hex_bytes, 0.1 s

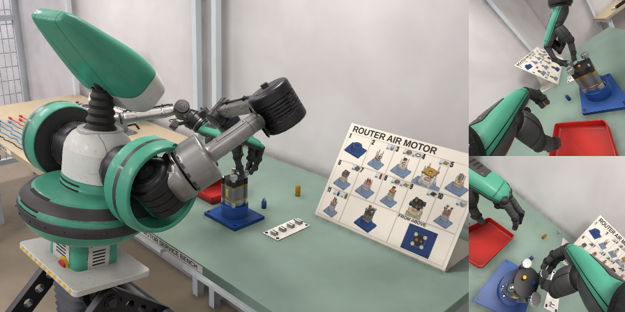R 35 568 1433, -1 100 -1, 77 1 64, 13, tips 14 34 124, 24 62 125, 6 61 125, -10 43 56, -22 41 51. L -22 601 1601, 32 94 -13, -86 34 38, 68, tips 15 -5 125, 24 -88 125, 6 -88 125, -10 -40 66, -22 -39 60. Base. Camera 722, 0 34 94, 100 -1 0

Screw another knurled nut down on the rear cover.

8008048007F47FEA80FFF8008008008008008008008008008008008008008008008008008008008008004A4800800800800800800800800800800800800800800800800800800
